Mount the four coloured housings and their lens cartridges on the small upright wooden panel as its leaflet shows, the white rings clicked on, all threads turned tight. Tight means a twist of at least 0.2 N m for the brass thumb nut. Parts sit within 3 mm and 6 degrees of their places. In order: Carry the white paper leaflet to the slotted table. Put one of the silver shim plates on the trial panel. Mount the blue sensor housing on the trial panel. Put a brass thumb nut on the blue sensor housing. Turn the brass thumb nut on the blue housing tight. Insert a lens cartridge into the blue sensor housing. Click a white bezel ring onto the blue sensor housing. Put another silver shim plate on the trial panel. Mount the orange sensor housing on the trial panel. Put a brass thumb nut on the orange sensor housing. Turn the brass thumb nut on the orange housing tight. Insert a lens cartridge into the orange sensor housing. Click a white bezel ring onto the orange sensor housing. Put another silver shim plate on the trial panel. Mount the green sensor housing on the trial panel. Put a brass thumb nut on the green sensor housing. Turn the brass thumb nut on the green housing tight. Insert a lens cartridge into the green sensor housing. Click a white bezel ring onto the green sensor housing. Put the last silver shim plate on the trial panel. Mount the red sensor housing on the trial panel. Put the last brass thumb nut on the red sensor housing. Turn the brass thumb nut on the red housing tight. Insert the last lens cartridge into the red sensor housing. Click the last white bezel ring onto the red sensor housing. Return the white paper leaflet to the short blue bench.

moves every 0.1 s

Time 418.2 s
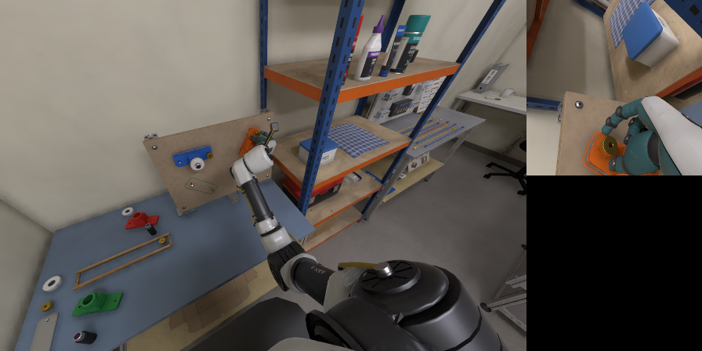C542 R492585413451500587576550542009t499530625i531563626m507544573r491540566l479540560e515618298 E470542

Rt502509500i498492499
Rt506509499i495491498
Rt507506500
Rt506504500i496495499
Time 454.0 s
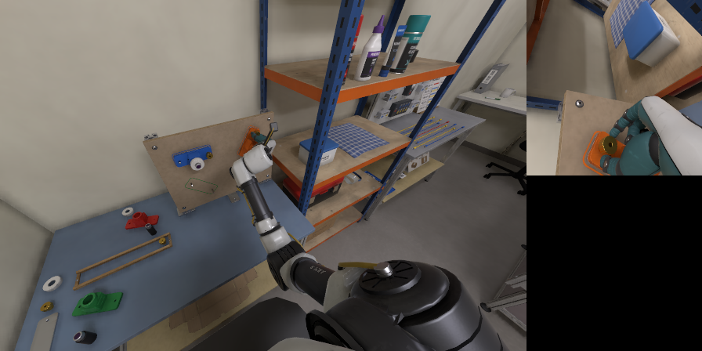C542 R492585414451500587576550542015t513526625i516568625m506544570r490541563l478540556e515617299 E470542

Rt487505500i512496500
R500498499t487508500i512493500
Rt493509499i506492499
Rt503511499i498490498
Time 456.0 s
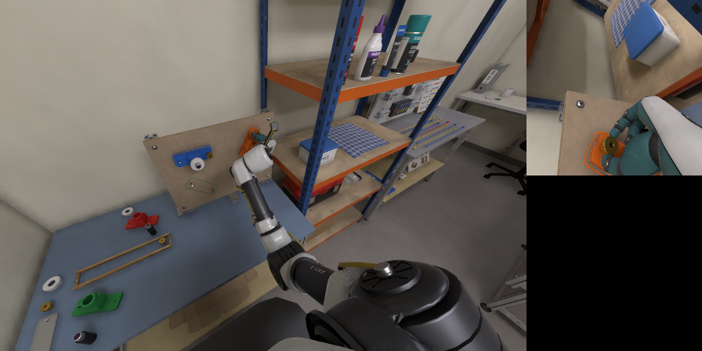C542 R492584414451500587576550543014t514527624i515567625m506544570r490541563l478540556e515617298 E470542

hold
hold
hold
Rm500500502r500500501
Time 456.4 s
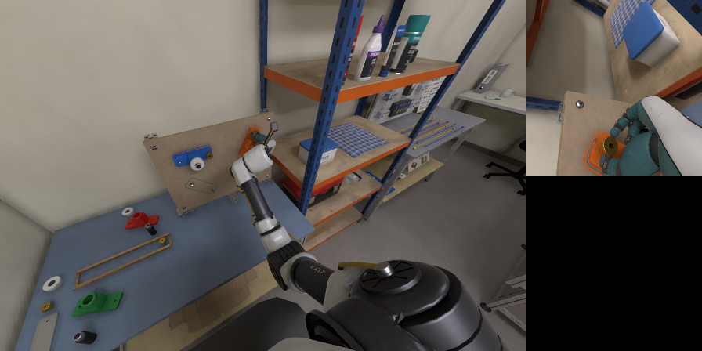C542 R492585414451500587576550542016t514526624i516569625m506544570r490541563l478540556e515617299 E470542

Rr500500502l500500502
Rm500500502r500500502
Rt501497500i500502500m500500502r500500502
Rr500500502
R499498499502500497500m500500502l501499501
R499498499505500491500t500499500
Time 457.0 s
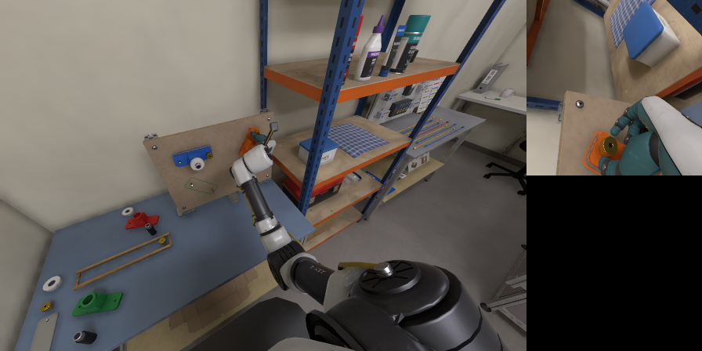C542 R492585414451500587576549543019t515523624i516571625m506544573r490540566l478540559e515617299 E470542

R499498499508500486500
R499498499510500483500
R499498499510500483500
R499498499510500483500
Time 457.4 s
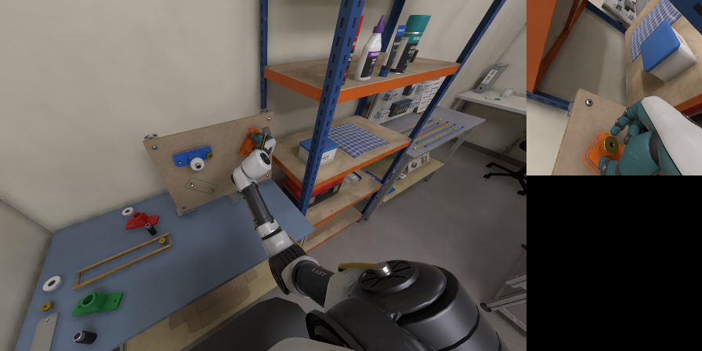C542 R492585414451501587584527547020t515523624i516571625m506544574r490540566l479539559e516619297 E470542

R499498499510500483500
R499497499511500483500
R499498499510499483500
R499498499510499483500
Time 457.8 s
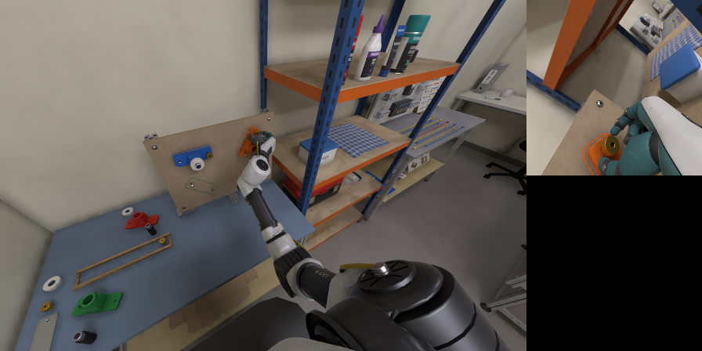C542 R492585415451500587587500549020t515523624i516571625m506544574r490540566l479539559e520620296 E470542

R499497498508500486500
R499498498505500492500
hold
hold
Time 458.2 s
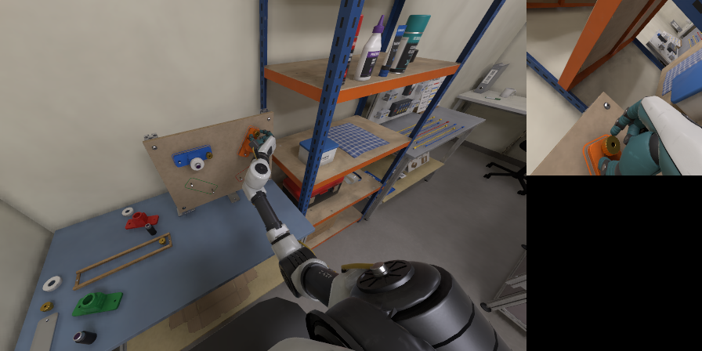C542 R491584415451500587586485549020t515523624i516571625m506544574r490540566l479539559e523621296 E470542

hold
hold
R500499499
R500499500
hold
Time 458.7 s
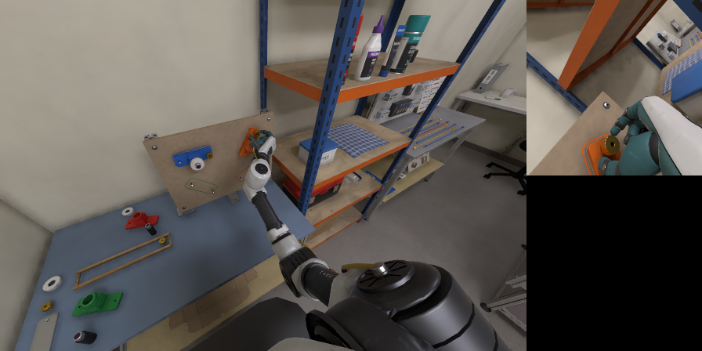C542 R492585415451500587586486549020t515523624i516571625m506544574r490540566l479539559e523621296 E470542

R500498499
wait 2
Rt500505500i500497500
hold
Rt500505500
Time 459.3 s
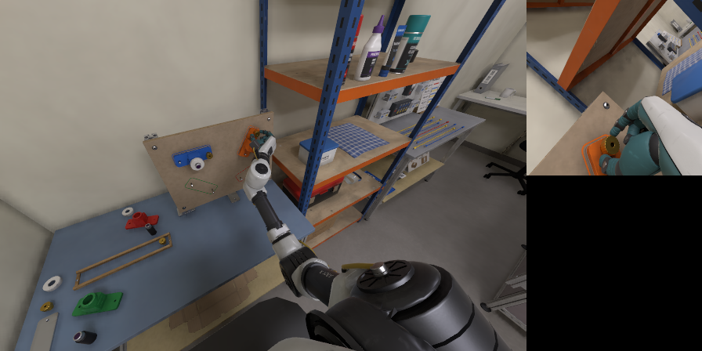C542 R492585415451500587586486549014t515527624i516569625m506544574r490540566l479539559e523621296 E470542

Rt500505500i500497500
hold
Rt500499500i500497500
Ri500497500
Ri500497500
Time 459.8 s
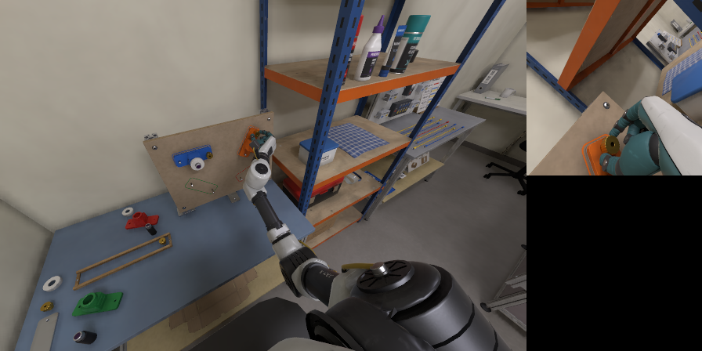C542 R492585415451500587586486549012t515527625i516566625m506544574r490540566l479539559e523621296 E470542

Ri499499500
Rt501515496i501489496m500500499r500500499l500500499
Rt503529490i504476490m500500497r500500497l500500497
Rt504537483i506467484
Rm500500497r500500497l501501497
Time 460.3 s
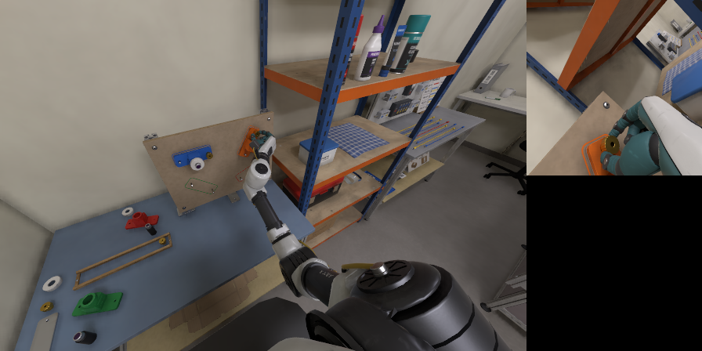C542 R492585415451500587586486549008t516531624i516563625m506544572r490540564l479539557e523621296 E470542

Rt504535484m500500497r500500497
Rm500500497r500500497l501501498
Rm500500497r500500497l500500498
hold
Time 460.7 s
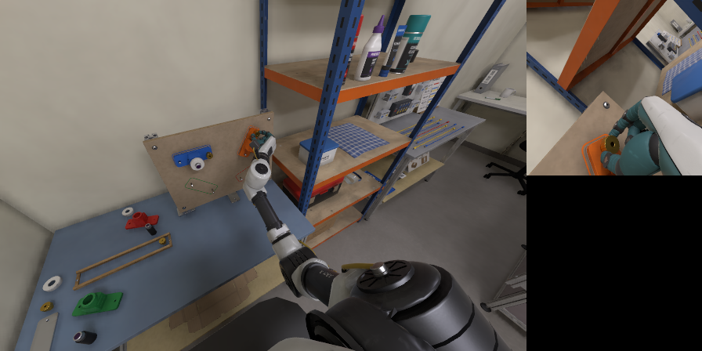C542 R492585415451500587586486549008t515531624i516563625m507544568r490540560l479540554e523621296 E470542

Rm500500497r500501497l500500498
R500498498499500502500
R500498498498500504500m500500497r500501498l500501498
R500498498498500505500
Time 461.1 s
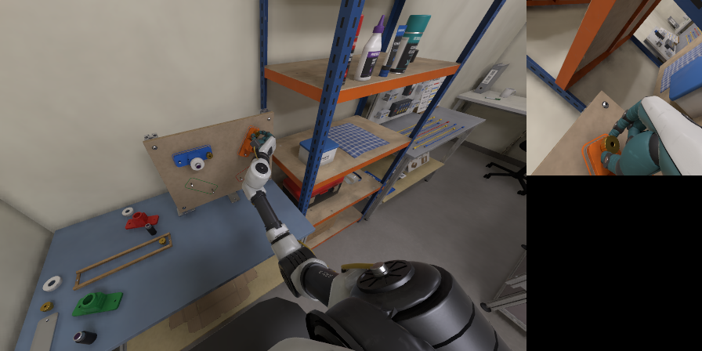C542 R492585415451500587587489549008t515531624i516563625m507544564r490541557l479541552e523621296 E470542

R500498498498500504500m500501498r499501499
R500498498498500504500
R500498498497500504500
R500498498497500505500t506535484r500501499
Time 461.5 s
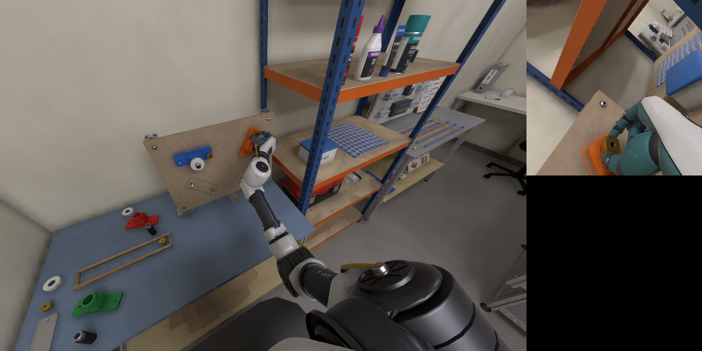C542 R492585415451500587587495549008t514531624i516563625m507545563r490542557l478541551e521620296 E470542

R500498498498500505500
R500498498498500505500
R500498498497500504500
R500498498497500504500
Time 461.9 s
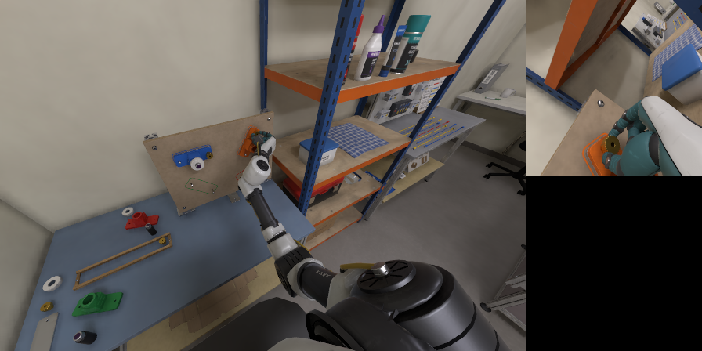C542 R492585415451500587587503549008t512531624i517563625m507545563r490543556l478541551e520620296 E470542

R500499498497500504500t509535484
R500499498498500505500
R500499498498500505500
R500498498497500505500
